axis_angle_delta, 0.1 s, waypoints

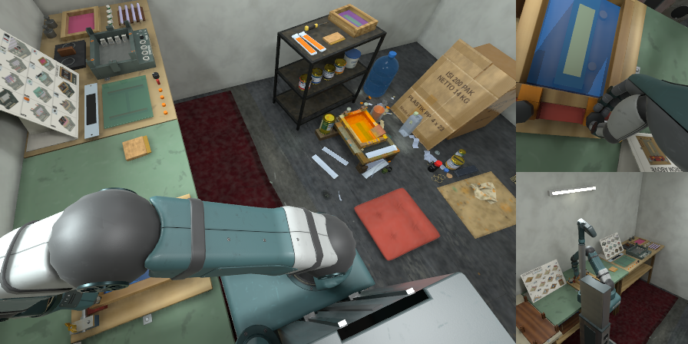R 206 569 72, 30 52 -80, -40 -69 -60, 17, tips 15 34 123, 23 65 125, 7 66 125. Base. Camera 3 149 766, 47 -18 -87, -35 -94 0

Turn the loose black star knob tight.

position: -0.2 0.4 0.0; rotation: 0.00 0.00 -1.00 31.6; gripper: 1.3; thumb: 0.1 0.0 0.0; index: 0.0 -0.2 0.0; middle: 0.0 -0.3 -0.1
base: 0.0 0.0 0.0
